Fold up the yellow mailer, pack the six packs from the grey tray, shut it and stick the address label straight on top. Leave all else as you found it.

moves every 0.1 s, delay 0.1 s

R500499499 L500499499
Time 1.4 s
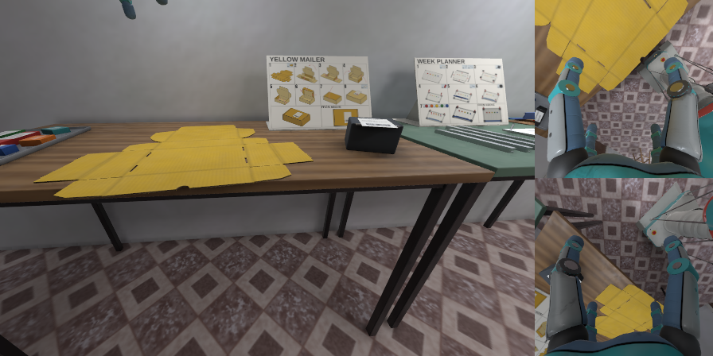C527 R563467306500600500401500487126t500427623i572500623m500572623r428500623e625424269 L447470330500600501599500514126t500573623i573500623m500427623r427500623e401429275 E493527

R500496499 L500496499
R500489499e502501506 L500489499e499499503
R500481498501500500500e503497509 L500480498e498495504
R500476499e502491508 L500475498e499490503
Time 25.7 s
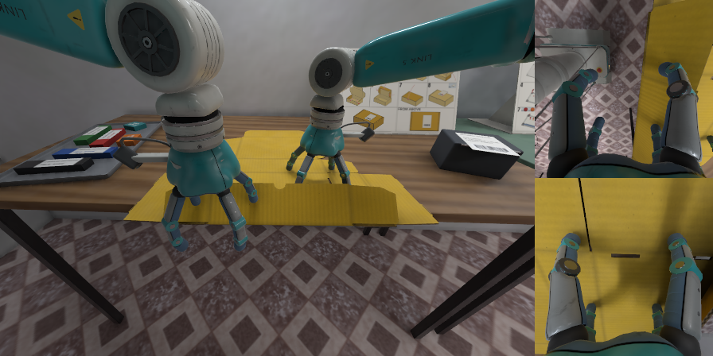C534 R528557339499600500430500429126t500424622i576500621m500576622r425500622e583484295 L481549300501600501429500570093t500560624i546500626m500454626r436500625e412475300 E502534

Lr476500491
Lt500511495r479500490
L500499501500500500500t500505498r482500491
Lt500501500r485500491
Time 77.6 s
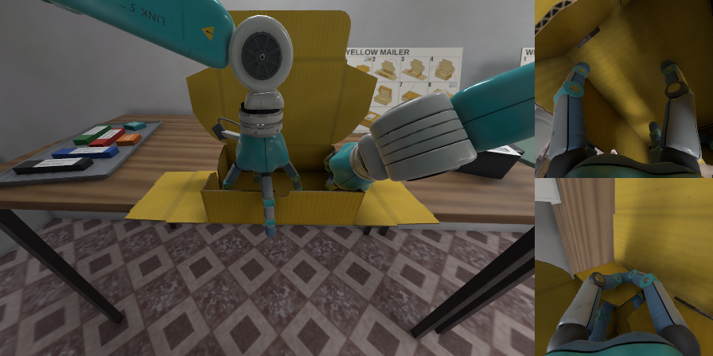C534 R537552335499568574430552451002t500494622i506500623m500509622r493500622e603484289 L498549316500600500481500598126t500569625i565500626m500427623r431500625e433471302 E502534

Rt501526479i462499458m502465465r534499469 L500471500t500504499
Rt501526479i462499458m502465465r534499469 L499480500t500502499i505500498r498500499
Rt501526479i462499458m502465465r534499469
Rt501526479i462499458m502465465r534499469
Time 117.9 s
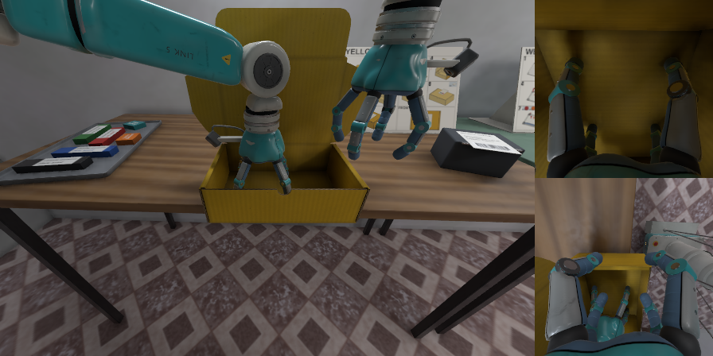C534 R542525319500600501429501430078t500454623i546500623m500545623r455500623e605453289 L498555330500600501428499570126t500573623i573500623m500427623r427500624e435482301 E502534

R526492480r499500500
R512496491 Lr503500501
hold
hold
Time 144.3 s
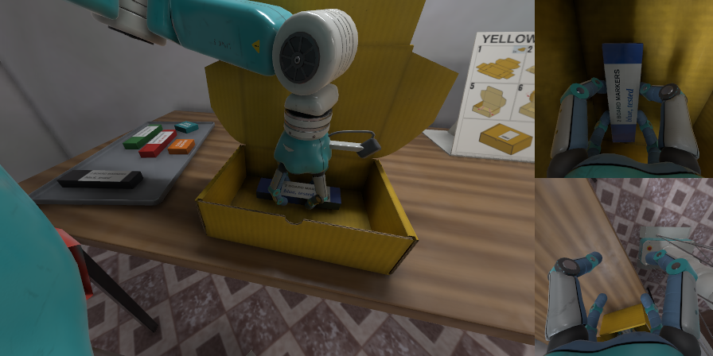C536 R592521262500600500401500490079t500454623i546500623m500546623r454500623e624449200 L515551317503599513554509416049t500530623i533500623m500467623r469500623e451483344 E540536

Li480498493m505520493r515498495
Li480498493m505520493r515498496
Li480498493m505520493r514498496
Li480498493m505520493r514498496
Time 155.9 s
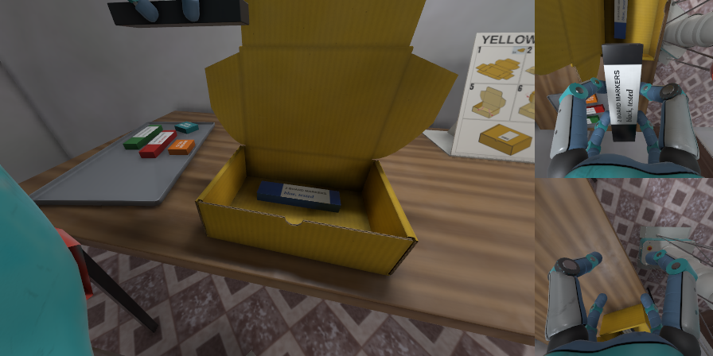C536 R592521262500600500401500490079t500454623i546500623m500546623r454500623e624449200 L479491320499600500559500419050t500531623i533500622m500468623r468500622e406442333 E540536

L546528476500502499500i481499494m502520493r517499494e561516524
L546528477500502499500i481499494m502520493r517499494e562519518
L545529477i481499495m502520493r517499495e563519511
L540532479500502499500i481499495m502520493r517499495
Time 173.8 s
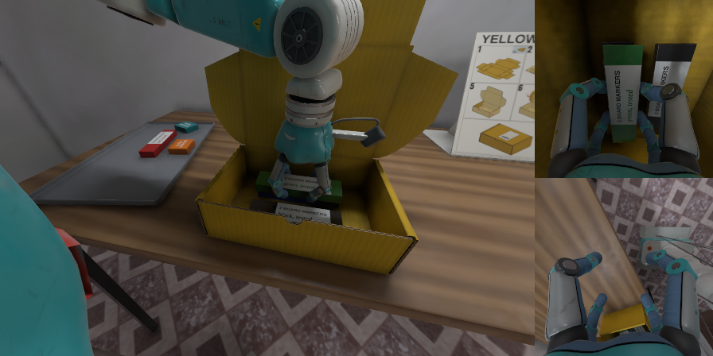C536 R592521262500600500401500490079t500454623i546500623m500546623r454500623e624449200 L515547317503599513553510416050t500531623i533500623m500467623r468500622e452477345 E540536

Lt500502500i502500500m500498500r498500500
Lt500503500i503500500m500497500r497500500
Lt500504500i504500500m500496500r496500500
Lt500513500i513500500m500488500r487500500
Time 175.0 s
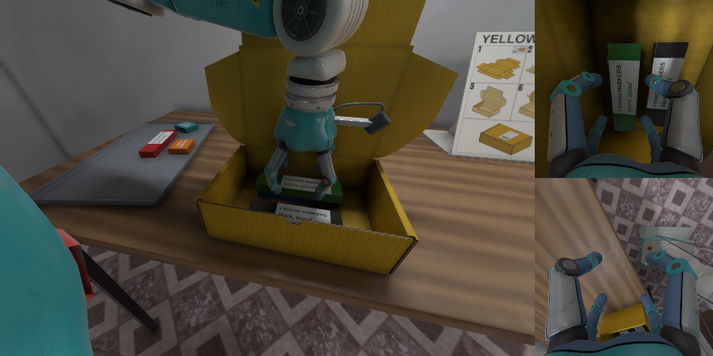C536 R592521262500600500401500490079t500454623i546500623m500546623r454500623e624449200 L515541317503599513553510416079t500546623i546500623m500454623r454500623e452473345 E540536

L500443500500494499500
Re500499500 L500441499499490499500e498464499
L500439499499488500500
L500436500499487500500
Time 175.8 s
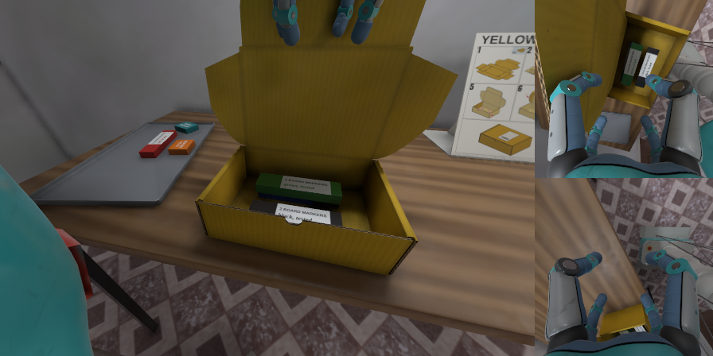C536 R592521262500600500401500490079t500454623i546500623m500546623r454500623e624449200 L515490317501599512575507434079t500546623i546500623m500454623r454500623e450445343 E540536

L495457521500488499500e486471491
L491471536499488499500e480487496
L487484550499487499500e479499500
L486492558499487500500e480505502
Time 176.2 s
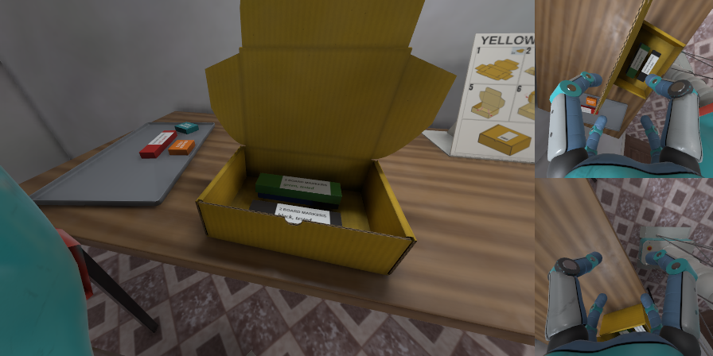C536 R592521262500600500401500490079t500454623i546500623m500546623r454500623e624449200 L512470326500599511586505449079t500546623i546500623m500454623r454500623e445434340 E540536

L485494560500488500500e483500499
L485494560500488500500e488497498
L485493560500488499500e495500500
L485494561500488499500e501503501
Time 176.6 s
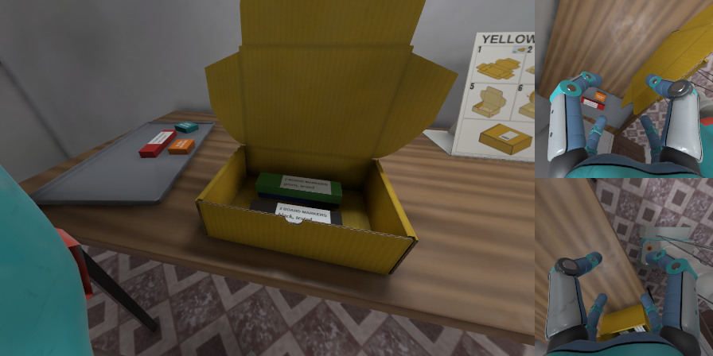C536 R592521262500600500401500490079t500454623i546500623m500546623r454500623e624449200 L506467352499600509594504467079t500546623i546500623m500454623r454500623e438434340 E540536

L485495560500488499500
L484495557500488499500
L476498545500488500500
L466502531500488500500
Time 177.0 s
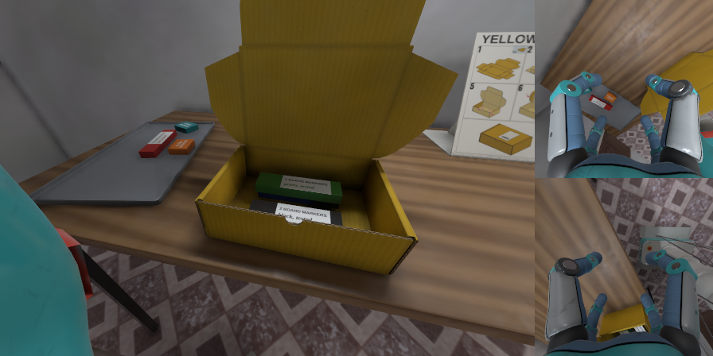C536 R592521262500600500401500490079t500454623i546500623m500546623r454500623e624449200 L499465379499600507599502485079t500546623i546500623m500454623r454500623e441435340 E540536

L454506513500488499500
L444510498500487499500
L439512491500487500500
L439513490500488500500
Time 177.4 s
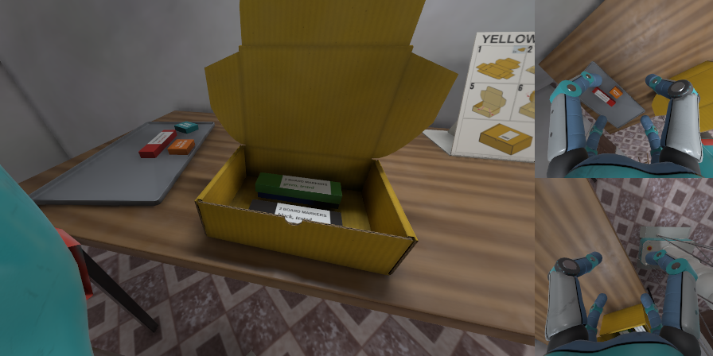C536 R592521262500600500401500490079t500454623i546500623m500546623r454500623e624449200 L480468387498600506600501504079t500546623i546500623m500454623r454500623e427437340 E540536

L440513491499488499500
L440513491499488499500
L439513490499488499500
L440514490499488500500
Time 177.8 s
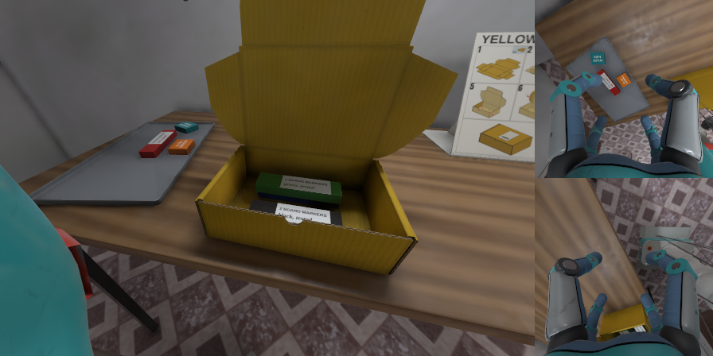C536 R592521262500600500401500490079t500454623i546500623m500546623r454500623e624449200 L453475383498600505597500523079t500546623i546500623m500454623r454500623e404440331 E540536

L443517491499487500500
L450522493499488499500
L466534495499488499500
L481547497499488500500
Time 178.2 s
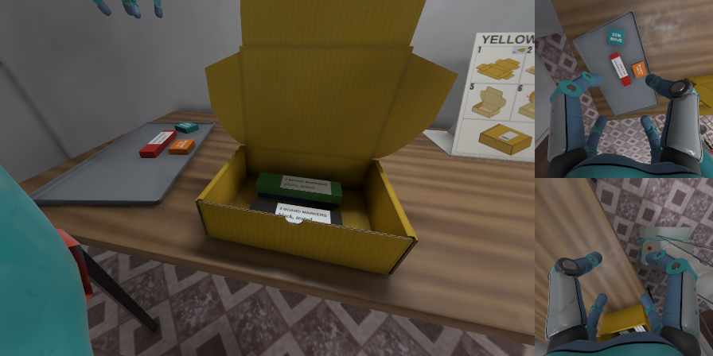C536 R592521262500600500401500490079t500454623i546500623m500546623r454500623e624449200 L429483379499600503591500540079t500546623i546500623m500454623r454500623e388441319 E540536

L493556499499488500500
L498559500499487499500
L499561499499487499500
L500562499499488499500
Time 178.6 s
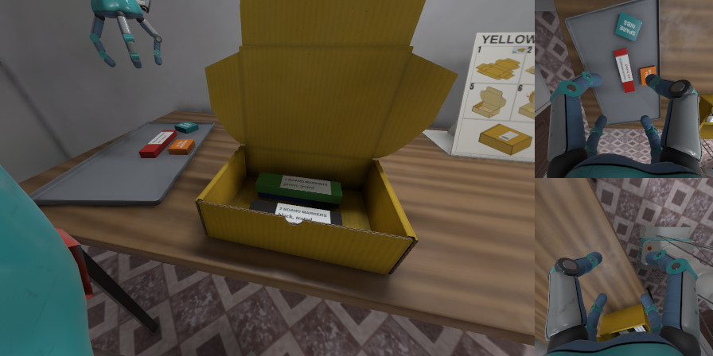C536 R592521262500600500401500490079t500454623i546500623m500546623r454500623e624449200 L424507378499600501582500557079t500546623i546500623m500454623r454500623e386443317 E540536

L500562499500488499500
L500557499500489499500
L499534499500493500500
L499510499
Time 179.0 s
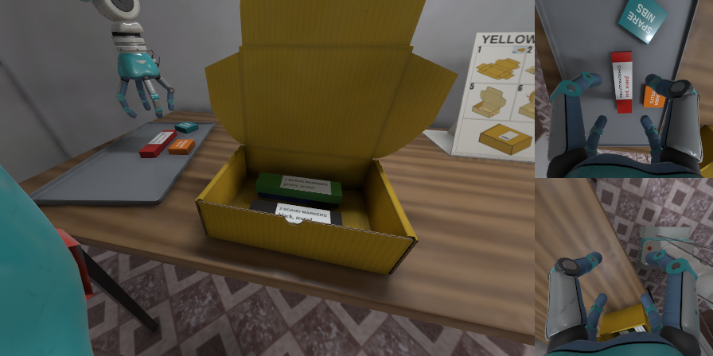C536 R592521262500600500401500490079t500454623i546500623m500546623r454500623e624449200 L424535378500600500570500571079t500546623i546500623m500454623r454500623e390448323 E540536

L500499499
hold
hold
hold
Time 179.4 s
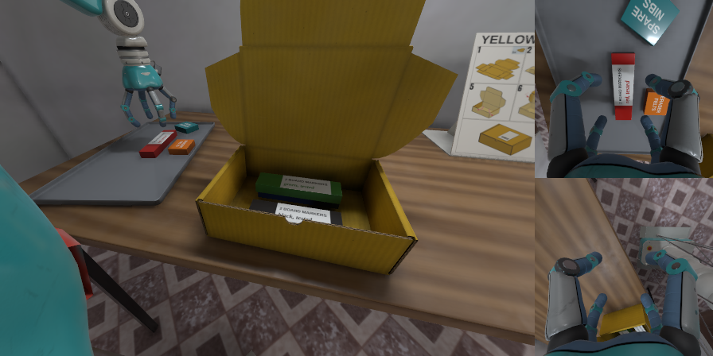C536 R592521262500600500401500490079t500454623i546500623m500546623r454500623e624449200 L424538378500600500569500573079t500546623i546500623m500454623r454500623e390449324 E540536

L500510495
L499521490e503501503
L499524490
L500521494
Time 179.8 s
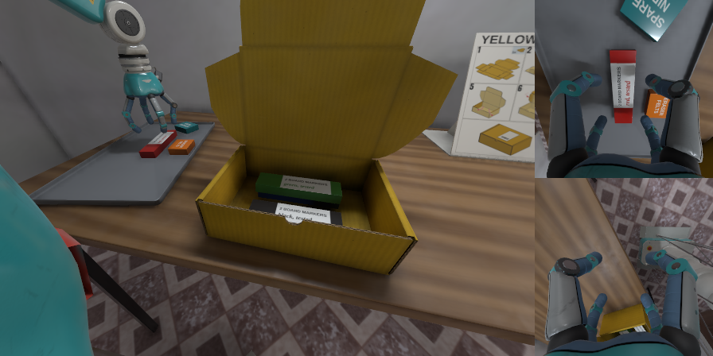C536 R592521262500600500401500490079t500454623i546500623m500546623r454500623e624449200 L424543376500600500569500573079t500546623i546500623m500454623r454500623e391450325 E540536

L499520496
L499516498
L500508499
hold
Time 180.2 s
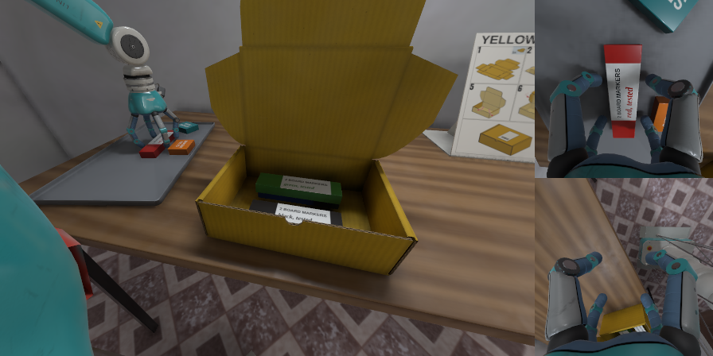C536 R592521262500600500401500490079t500454623i546500623m500546623r454500623e624449200 L424552374500600500569500573079t500546623i546500623m500454623r454500623e393453327 E540536

L499499500
hold
Lt500496500i496500500m500504500r504500500
Lt500495500i495500500m500505500r505500500
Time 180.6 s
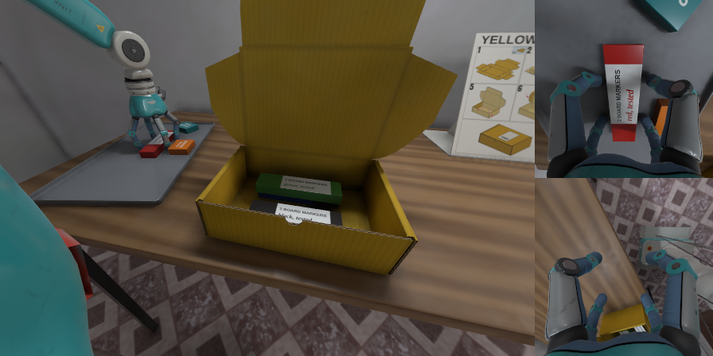C536 R592521262500600500401500490079t500454623i546500623m500546623r454500623e624449200 L423553374500600500569500573079t500546623i546500623m500454623r454500623e393453327 E540536

Lt500495500i495500500m500505500r505500500
Lt500495500i495500500m500505500r505500500
Lt500495500i495500500m500505500r505500500
Lt500495500i495500500m500505500r505500500
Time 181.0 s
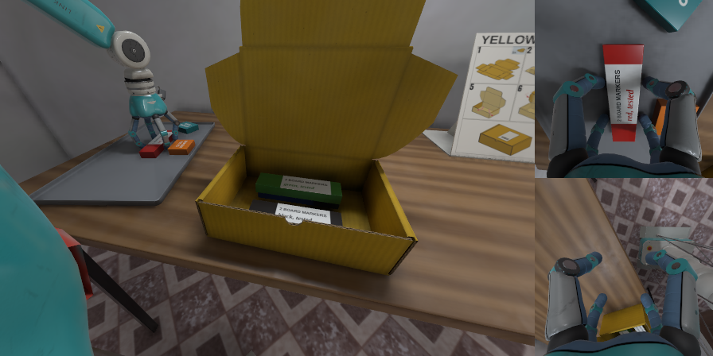C536 R592521262500600500401500490079t500454623i546500623m500546623r454500623e624449200 L424553374500600500569500573069t500541623i542500623m500458623r459500623e393453327 E540536

Lt500495500i495500500m500505500r505500500
Lt500495500i495500500m500505500r505500500
Lt500495500i495500500m500505500r505500500
Lt500498500i495500500m500505500r505500500
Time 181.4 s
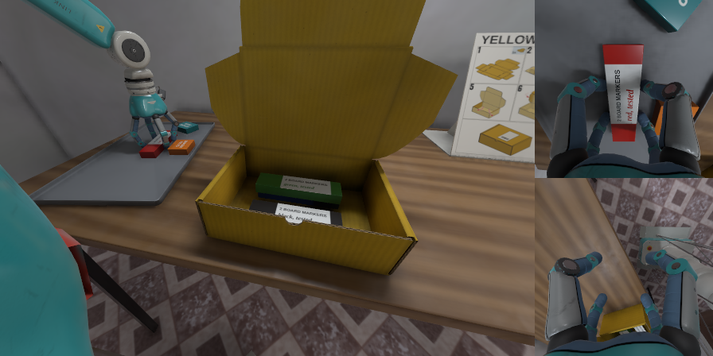C536 R592521262500600500401500490079t500454623i546500623m500546623r454500623e624449200 L424552374500600500569500573058t500535623i536500623m500464623r464500623e393453327 E540536

Lt500498499i497500499m500503499r503500499
Lt500492497i489500497m500511497r510500497
Lt500486495i482500494m500518494r518500494
Lt500485496i480500494m500520494r520500494
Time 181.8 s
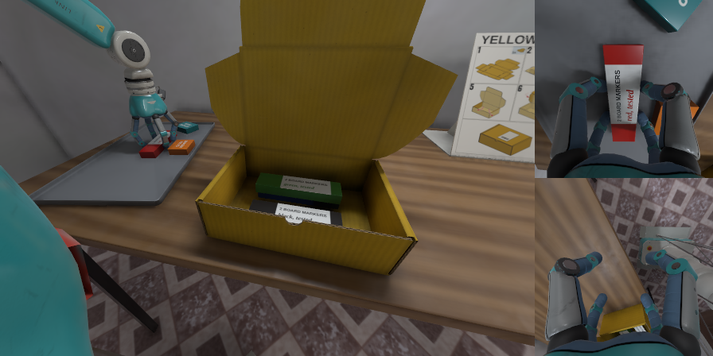C536 R592521262500600500401500490079t500454623i546500623m500546623r454500623e624449200 L424552374500600500569500573054t500533623i534500623m500466623r466500623e393453327 E540536

hold
Lt500487496
hold
hold
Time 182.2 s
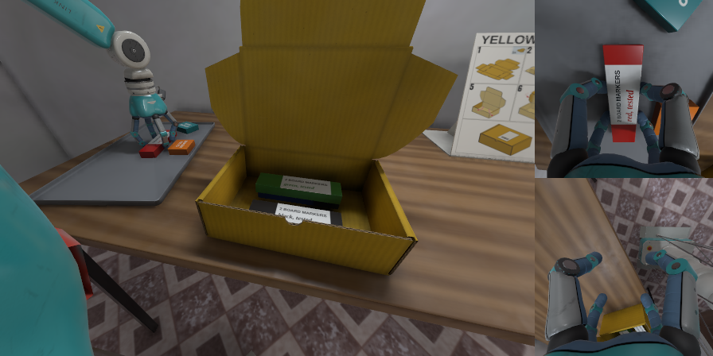C536 R592521262500600500401500490079t500454623i546500623m500546623r454500623e624449200 L423553374500600500569500573051t500532623i533500622m500467622r468500622e393453327 E540536

L500481500
L501463499
L503456493500502500500
L508457486500506500500
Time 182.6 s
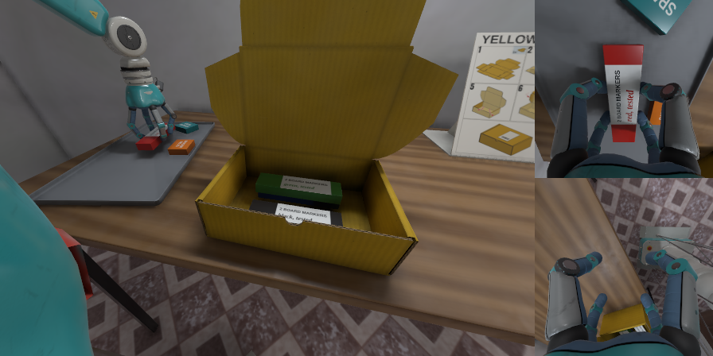C536 R592521262500600500401500490079t500454623i546500623m500546623r454500623e624449200 L424545374500600500569500573051t500532623i533500622m500467622r468500622e391450325 E540536

L514456477500511500500
L519455468499514500500
L522455463499516500500
L523455462500517500500
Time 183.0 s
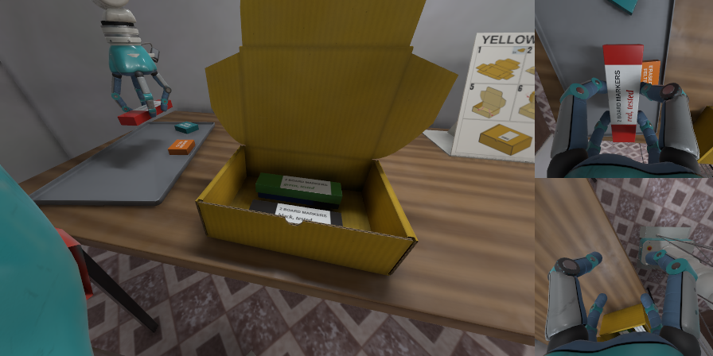C536 R592521262500600500401500490079t500454623i546500623m500546623r454500623e624449200 L430526365500600500579500562050t500532623i533500622m500467622r468500622e385443316 E540536

L523454462500516500500
L523454461499516500500
L523455461499516500500
L523455462499516499500
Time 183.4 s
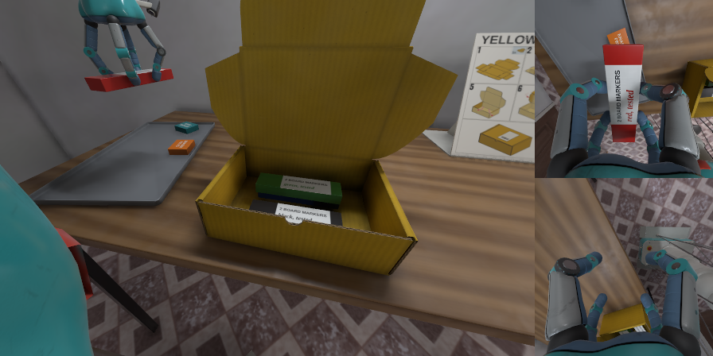C536 R592521262500600500401500490079t500454623i546500623m500546623r454500623e624449200 L440506348500600501592500540050t500532623i533500622m500467622r468500622e381440308 E540536

L523455462499517499500
L524456462499517500500
L529461464499516500500
L536467467499516500500
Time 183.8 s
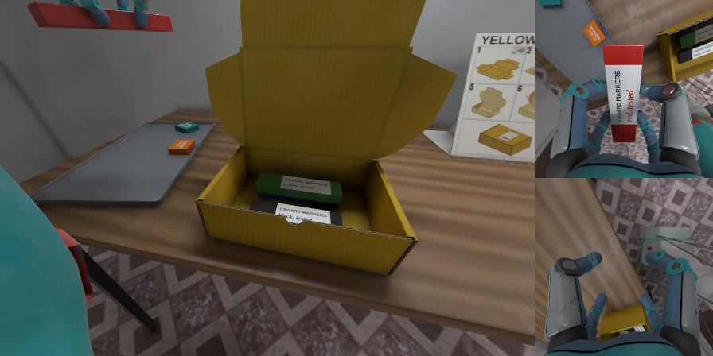C536 R592521262500600500401500490079t500454623i546500623m500546623r454500623e624449200 L450487331500600501599500515050t500532623i533500622m500467622r468500622e382439309 E540536

L546478472499517500500
L554488476499517500500e555490545
L558492478499516500500
L559493478499516499500
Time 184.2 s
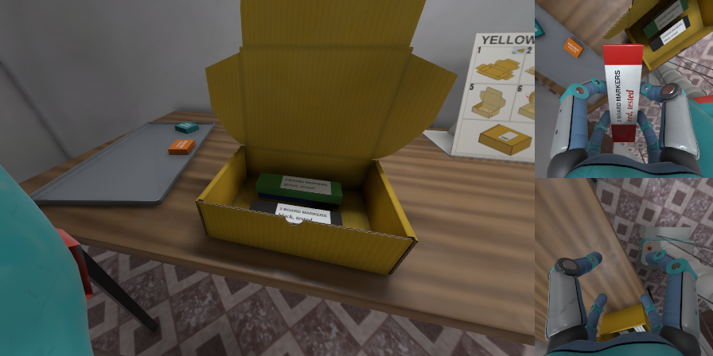C536 R592521262500600500401500490079t500454623i546500623m500546623r454500623e624449200 L470477319500600501599501490050t500532623i533500622m500467622r468500622e399436326 E540536

L559495478499516499500
L558495478500516499500
L555499479500517499500e566495509
L548506481499517499500e557499503
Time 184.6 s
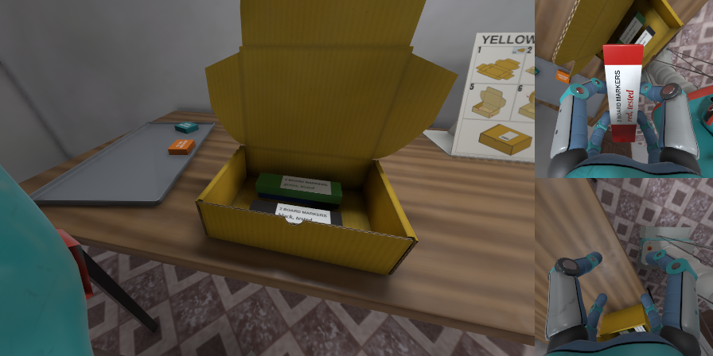C536 R592521262500600500401500490079t500454623i546500623m500546623r454500623e624449200 L496475309500600500594500466050t500532623i533500622m500467622r468500622e431433338 E540536

L532523488500516499500
L517541494500516499500
L506554497500517500500
L501560498500517500500
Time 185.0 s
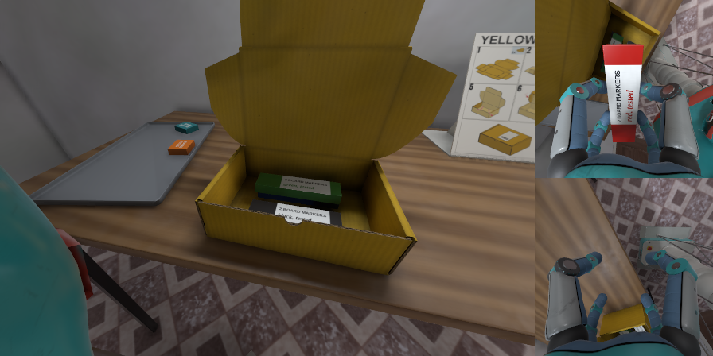C536 R592521262500600500401500490079t500454623i546500623m500546623r454500623e624449200 L511485304500600500582500443050t500532623i533500622m500467622r468500622e449437341 E540536

L499561499500516499500e504534508
L498561499500516499500e503535507
L498561499500516499500e505538505
Re500499500 L499556499500515499500e505535503
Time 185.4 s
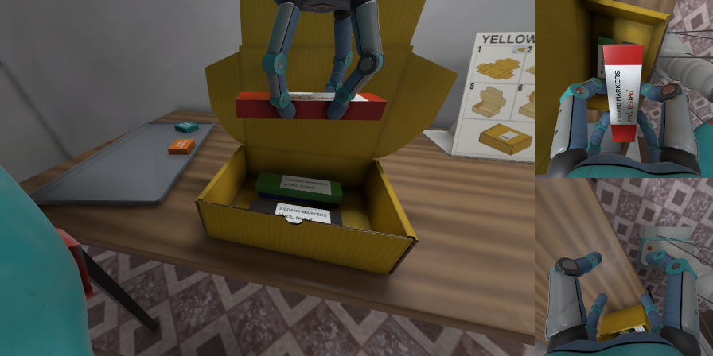C536 R592521262500600500401500490079t500454623i546500623m500546623r454500623e624449200 L512513304500600500565500424050t500532623i533500622m500467622r468500622e453452345 E540536

L499534499500510500500
L499510499
hold
hold
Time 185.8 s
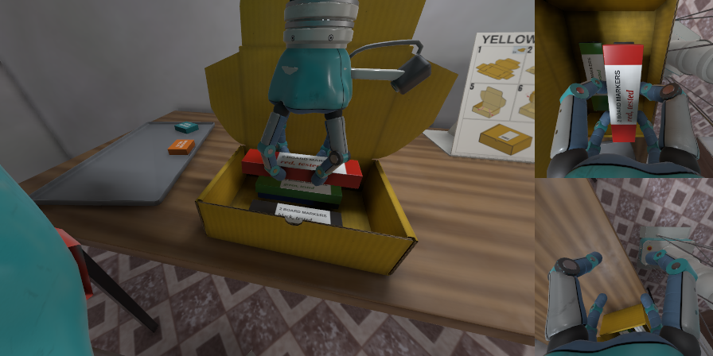C536 R592521262500600500401500490079t500454623i546500623m500546623r454500623e624448200 L512529304500600500553500415050t500532623i533500622m500467622r468500622e454462345 E540536

hold
L500514500
L500529499
L499533499
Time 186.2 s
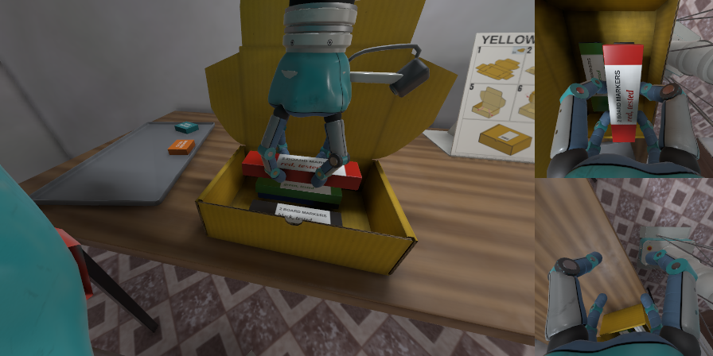C536 R592521262500600500401500490079t500454623i546500623m500546623r454500623e624448200 L512532304500600500553500415050t500532623i533500622m500467622r468500622e454464345 E540536

L499530499
L499525499
L500519499
L500510500
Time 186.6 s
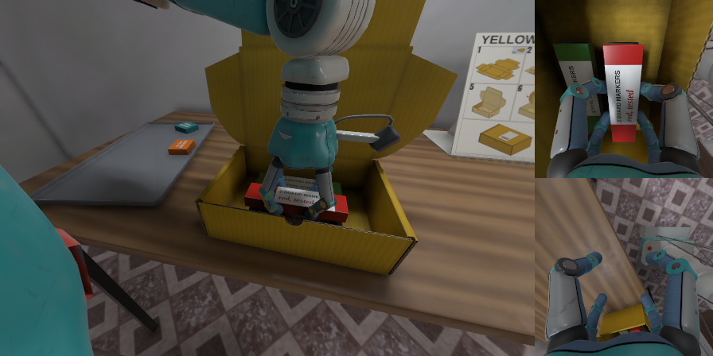C536 R592521262500600500401500490079t500454623i546500623m500546623r454500623e624448200 L511545303500600500553500415050t500532623i533500622m500467622r468500622e455473345 E540536

hold
L499499499
hold
Lt500490497i486501496m501514496r514501496
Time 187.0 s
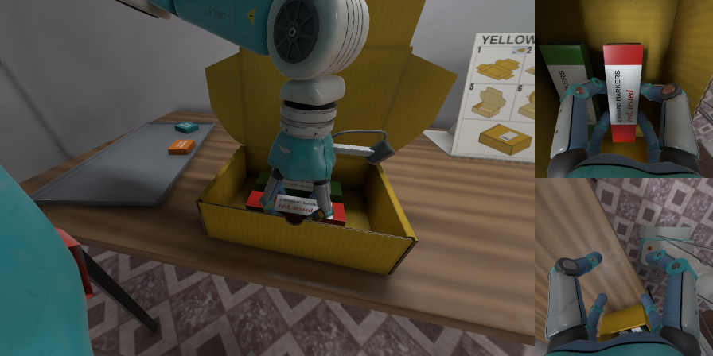C536 R592521262500600500401500490079t500454623i546500623m500546623r454500623e624448200 L511548304500600500553500415050t500532623i533500622m500467622r468500622e456475345 E540536

Lt500497499i495500499m500505499r505500499
Lt500501500i501500500m500499500r499500500
Lt500502500i502500500m500498500r498500500
Lt500503500i503500500m500497500r497500500
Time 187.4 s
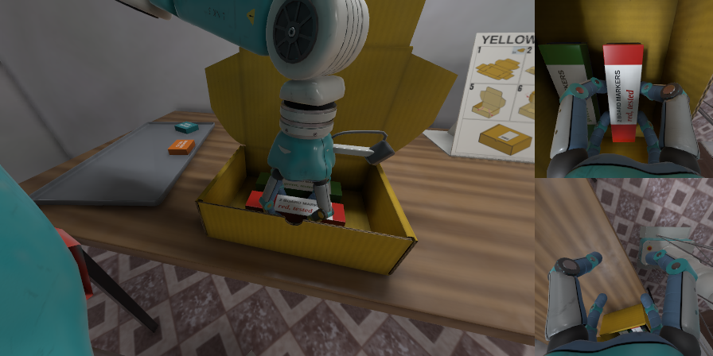C536 R592521262500600500401500490079t500454623i546500623m500546623r454500623e624448200 L511548304500600500553500415053t500533623i534500623m500466623r467500623e456475345 E540536

Lt500504500i504500500m500496500r496500500
Lt500513500i512500500m500488500r487500500
Li514500500m500486500
Lt500508500i509500500m500490500r491500500
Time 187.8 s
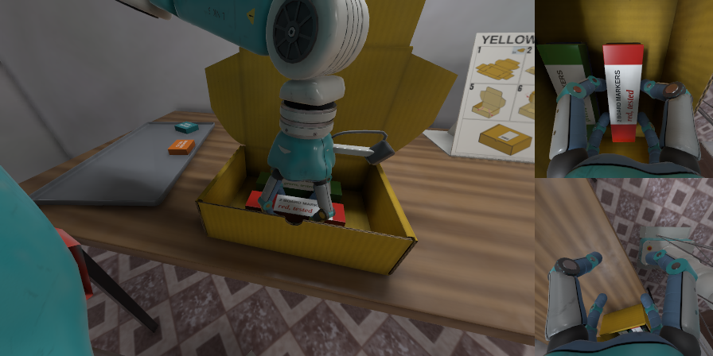C536 R592521262500600500401500490079t500454623i546500623m500546623r454500623e624448200 L511548303500600500553500415063t500538623i539500623m500462623r462500623e456475345 E540536

Lm500496500r497500500
L500497500
L500484500i499500500m500501500
L500469500
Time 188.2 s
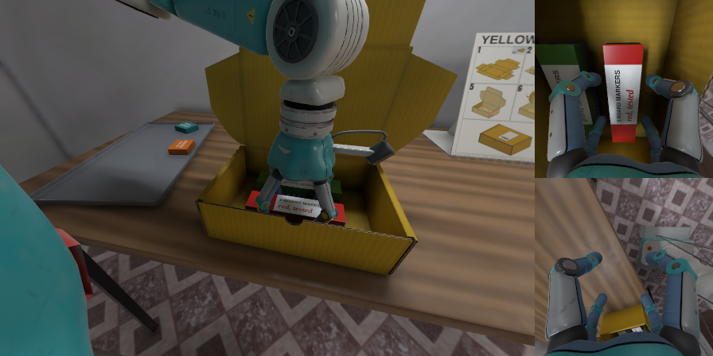C536 R592521262500600500401500490079t500454623i546500623m500546623r454500623e624448200 L511548304500600500553500415080t500546623i547500623m500452623r454500623e456475345 E540536

L499456499500499500500
L499448499e495465502
Re500500500 L500443500500498500500e496462500
L500441500500496500500e494463498
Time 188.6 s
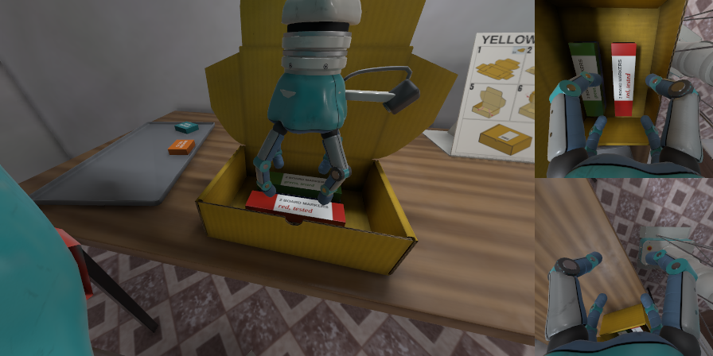C536 R592521262500600500401500490079t500454623i546500623m500546623r454500623e624448200 L511531304500600500554500416080t500546623i547500623m500453623r454500623e454463345 E540536

L500439500500495500500
L498439500500495500500
L489447505500495501500
L478459511500495501500
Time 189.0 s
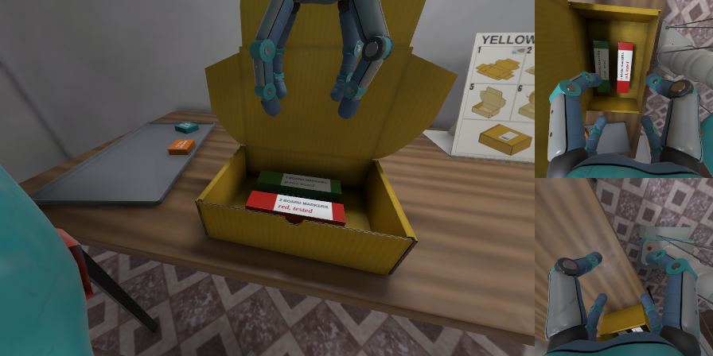C536 R592521262500600500401500490079t500454623i546500623m500546623r454500623e624448200 L511504304501600500559500420080t500546623i547500623m500453623r454500623e451448344 E540536

L463475519500496500500
L451487525500496500500
L445493528500495500500
L444494528500495501500e428496477
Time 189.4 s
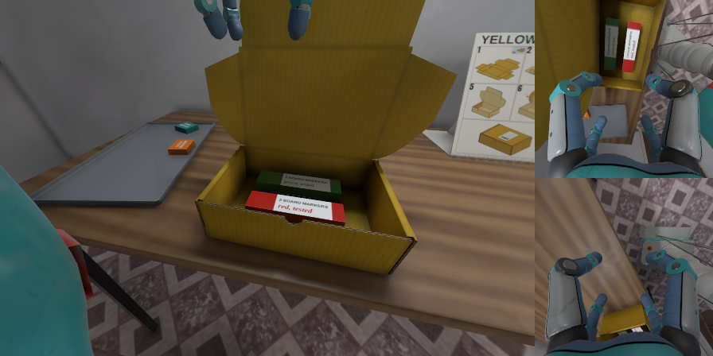C536 R592521262500600500401500490079t500454623i546500623m500546623r454500623e624448200 L496492312500600500565500424080t500546623i547500623m500453623r454500623e430442342 E540536

L445494528500495501500e431495469
L445494528500496500500e436497462
L444494529500496500500e442496456
L445495529500495501500
